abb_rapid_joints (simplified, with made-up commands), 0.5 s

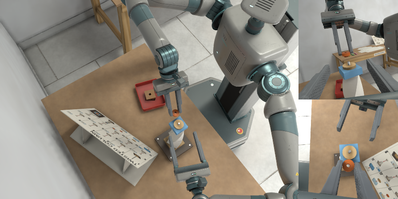R joints 114 12 -89 105 -68 62 6, 479 162 316, 2 47 -88, 100 -5 -1, 29. L joints 81 72 -87 98 -3 76 -96, 494 272 295, -21 -98 0, -98 21 0, 90. Torso joints 602. Base. Camera 749 525 1369, -17 -39 -91, -92 40 0
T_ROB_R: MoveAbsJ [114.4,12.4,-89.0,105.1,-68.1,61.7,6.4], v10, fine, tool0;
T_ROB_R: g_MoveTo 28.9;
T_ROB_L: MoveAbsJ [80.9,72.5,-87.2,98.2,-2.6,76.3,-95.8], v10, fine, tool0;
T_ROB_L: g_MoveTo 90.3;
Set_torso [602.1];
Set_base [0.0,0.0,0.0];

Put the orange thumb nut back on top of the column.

T_ROB_R: MoveAbsJ [117.8,7.0,-89.9,101.7,-70.0,60.2,16.8], v100, fine, tool0;
T_ROB_R: g_MoveTo 21.0;
T_ROB_L: MoveAbsJ [80.9,72.4,-87.2,98.3,-2.6,76.1,-95.8], v10, fine, tool0;
Set_base [0.0,-0.1,0.0];
